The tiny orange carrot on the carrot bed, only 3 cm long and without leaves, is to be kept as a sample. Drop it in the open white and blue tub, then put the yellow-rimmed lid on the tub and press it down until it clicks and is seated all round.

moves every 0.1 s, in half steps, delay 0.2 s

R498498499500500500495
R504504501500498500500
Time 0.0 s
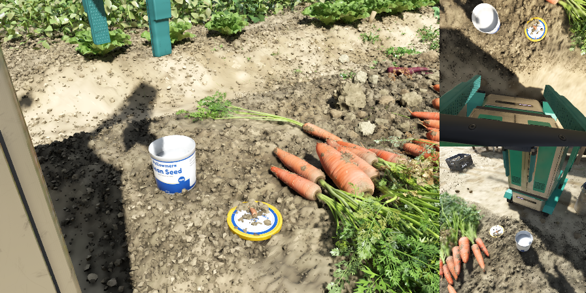C529 R469526370500600500576500435128e481353381

R512514504500494500480
R527532510500486500500
R544552521500476500479
R558568529500470500500
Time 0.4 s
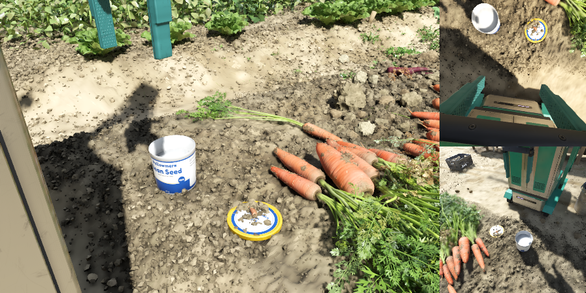C529 R471528370499600500578500437108e482354381

R566578532501466498481
R569582532501462498500
R566584532501460498481
R561582529500460500500
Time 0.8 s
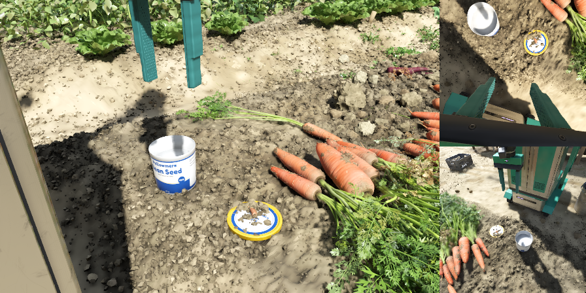C529 R483543376500600499590500456071e489367383

R556580525500462500486
R552582524503464500500
R548582523503466500500
R547586521501474498500
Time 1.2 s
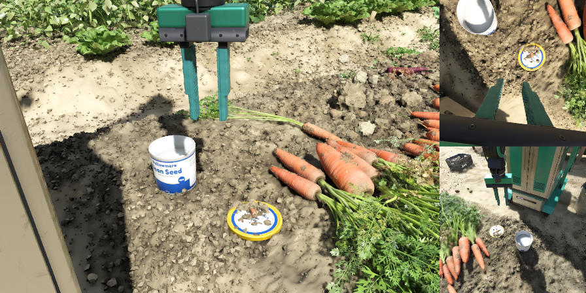C529 R496561382500600499599500483038e495384385

R546594522501484498500
R544600521501490498500
R543604520501490498500
R535600517501490498500
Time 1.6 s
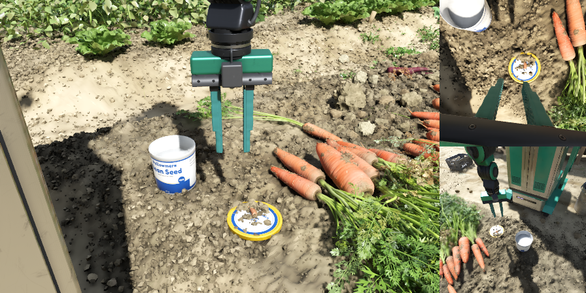C529 R506580387500600499600500500038e497402385

R528594513503492500500
R520572510503494500500
R514550505501496498500
R508522503
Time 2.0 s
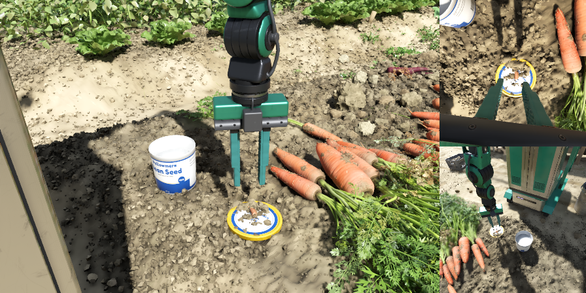C529 R513601390499600500600501506038e498424382

hold
R500498500
hold
hold
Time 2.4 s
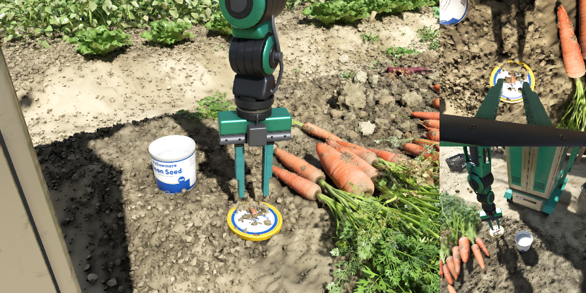C529 R514606390500600500600500508038e498432381

hold
hold
R500496500
hold
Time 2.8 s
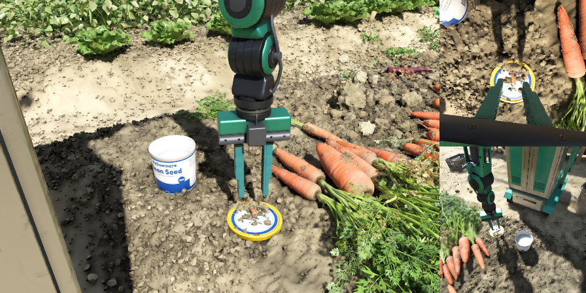C529 R514606390500600500600500508038e498432381

hold
R498498499500498500497
R500510497
R501526498
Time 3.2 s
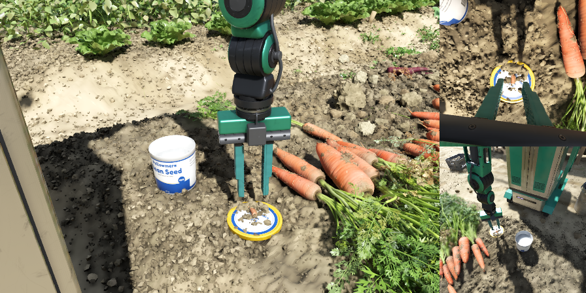C529 R514606390500600500600500508038e498432381

R501546498500502500497
R500556500
R500548497
R501530498
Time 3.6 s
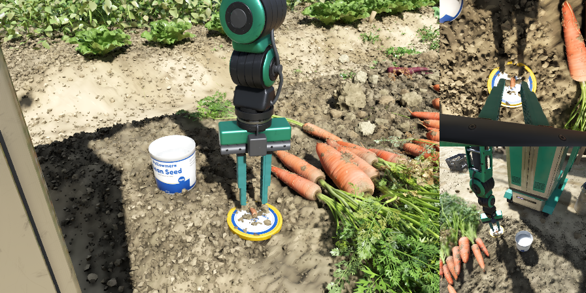C529 R515613390500600499600500508032e497438379

R500512500
hold
R500498500501500498497
hold
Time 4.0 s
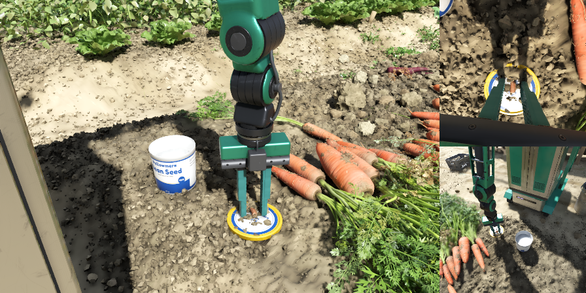C529 R515619390500600499600500508032e496446377

hold
R500496500500500500497
hold
R500496500500500500497
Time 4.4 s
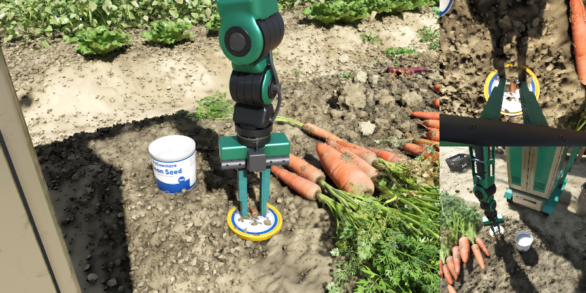C529 R515619390500600500600500508026e496446377

R498498499
R498498499500500500497
hold
R500496500500500500497
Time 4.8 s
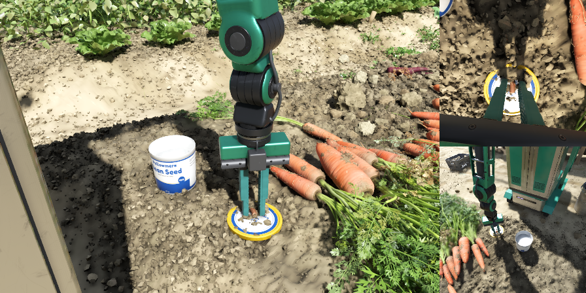C529 R515619390500600500600500508020e496446377

hold
R500498500500500500497
hold
R498498499500500500497
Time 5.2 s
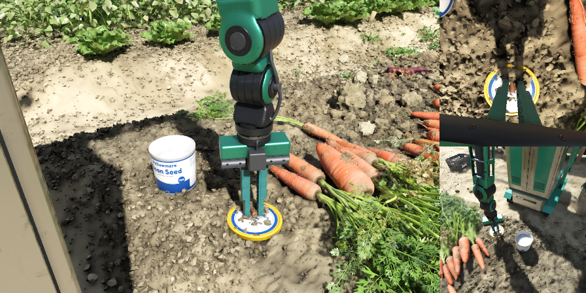C529 R515619390500600499600500508014e496446377

hold
R498496499502500501497
hold
hold
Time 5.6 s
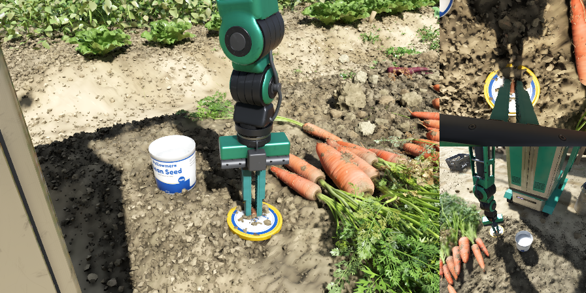C529 R515619390500600499600500508011e496446377

hold
R497486500
R495470504
R487446510
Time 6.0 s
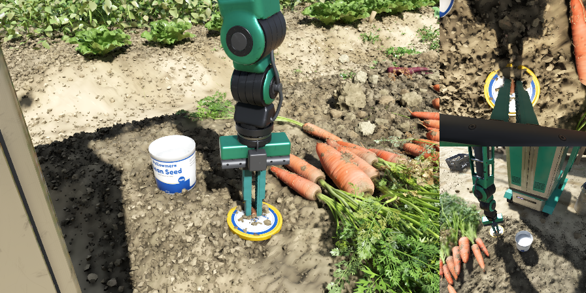C529 R514619390499600500600501508011e497446376

R476426515
R464410528
R449412534498500499500
R436422545
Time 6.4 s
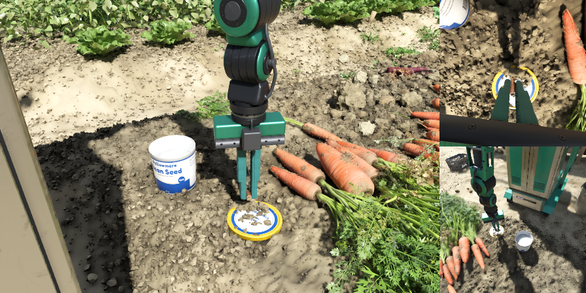C529 R511607393500600500600500508011e496435381

R427438550
R418454559
R410468563
R409482564
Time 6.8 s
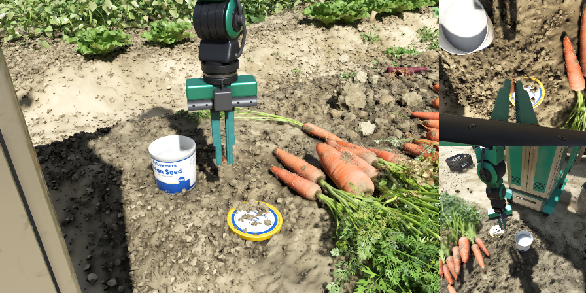C529 R498592403500600500600500508011e489419389

R412492564
R416496562
R427498553
R445498539
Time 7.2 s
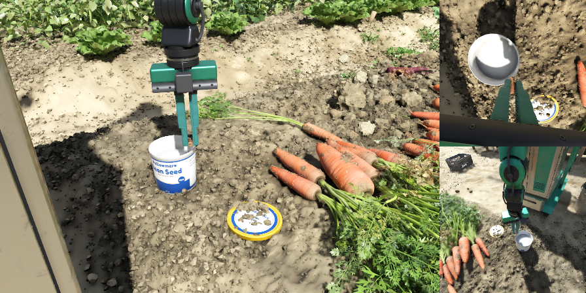C529 R480589417500600500600500508011e476415396

R466498522
R486498509
R493498502
hold
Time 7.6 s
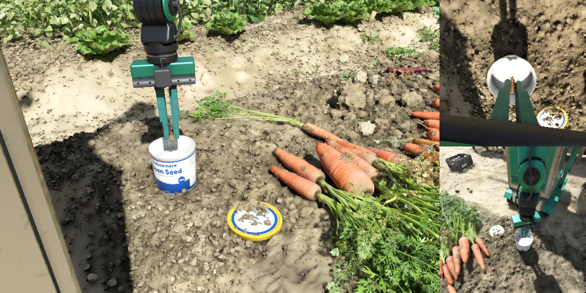C529 R470589424500600499600500508011e468416398

hold
R501508498
R501520498
R501542498
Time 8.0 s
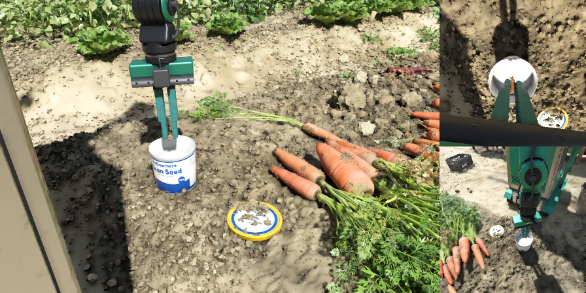C529 R470589424500600500600500508011e467417399

R501562498
R501584496
R501588498
R500580500
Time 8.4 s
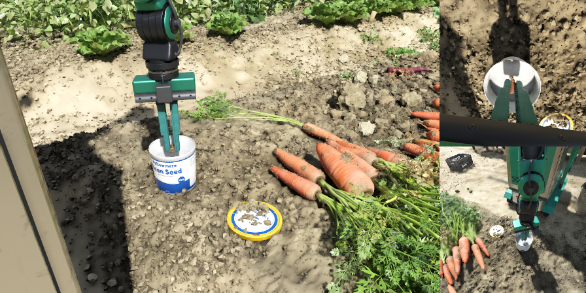C529 R470600424500600499600500508011e467425397

R498564499
R500544497
R500526500503500500518
R500510500
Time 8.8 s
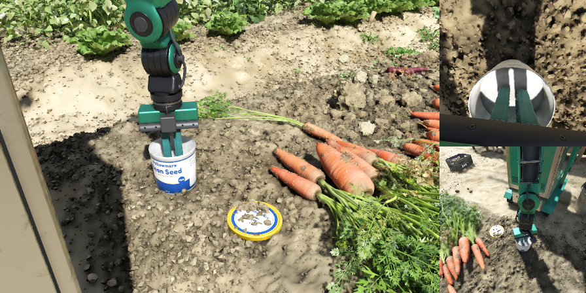C529 R470616424500600499600500508011e464444393

hold
hold
hold
hold
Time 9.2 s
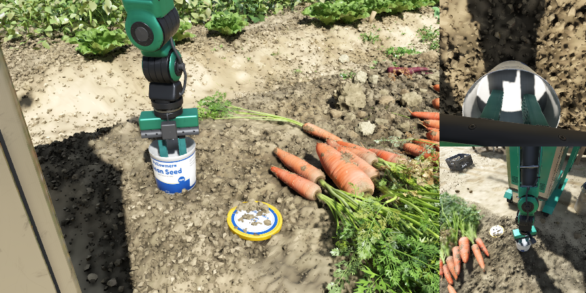C529 R470618424500600500600500508029e464448391

R498484499
R498470499
R500442500
R501420498
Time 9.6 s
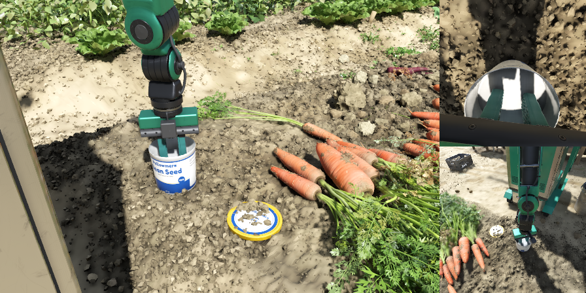C529 R470616424500600500600500508029e464447391

R500398500
R501394496499500502512
R516402485
R538418469498500499539
